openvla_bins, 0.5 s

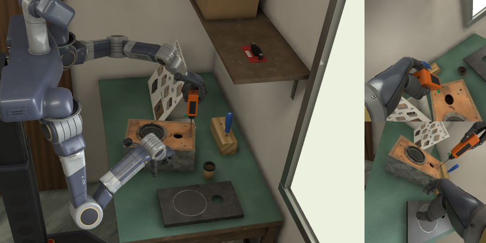R -92 174 1754, -6 78 62, 31 -58 76, 60, tips 15 9 124, 24 84 126, 6 85 125, -10 41 66, -21 40 59. L 45 -89 1872, -4 80 60, -98 10 -18, 34, tips 8 -21 123, 25 -68 125, 7 -72 125, -10 -43 56, -22 -41 51. Base. Camera 1415, 6 -78 -62

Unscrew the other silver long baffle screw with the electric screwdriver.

128 128 128 128 128 128 162 128 128 128 128 128 128 128 128 128 128 128 128 128 128 128 127 138 136 128 128 128 52 128 128 128 128 128 128 128 128 128 128 128 128 128 128 128 128 128 128
